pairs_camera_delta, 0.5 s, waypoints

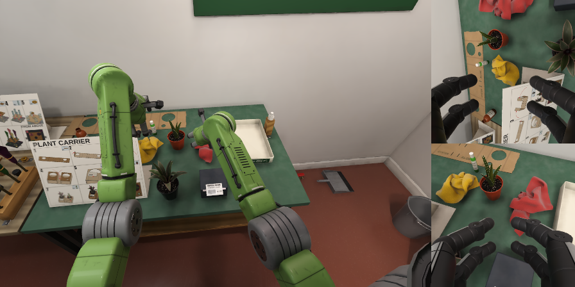R -62 -23 804, -29 9 95, 90 -32 31, 21, tips 18 -18 147, 18 18 147, -18 18 147, -18 -18 147. L -249 -79 690, -6 22 97, 9 97 -21, 65, tips 18 40 142, 18 -40 142, -18 -40 142, -18 41 141. Base. Head -6 45. Camera 1684, 0 -70 -71

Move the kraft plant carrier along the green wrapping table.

R: position x=+0 y=+0 z=+1 rotation rx=-0.1 ry=+0.0 rz=+0.0 grip=+1 thumb thumb_x=+0 thumb_y=+0 thumb_z=+0 index index_x=+0 index_y=+0 index_z=+1 middle middle_x=+0 middle_y=+1 middle_z=+0 ring ring_x=+0 ring_y=+0 ring_z=+1 | L: position x=+0 y=+0 z=+1 grip=+1 thumb thumb_x=+0 thumb_y=+0 thumb_z=+0 index index_x=+0 index_y=+0 index_z=+0 middle middle_x=+0 middle_y=+0 middle_z=+0 ring ring_x=+0 ring_y=+0 ring_z=+0 | base forward=+120 left=-2 turn_left=+0.0
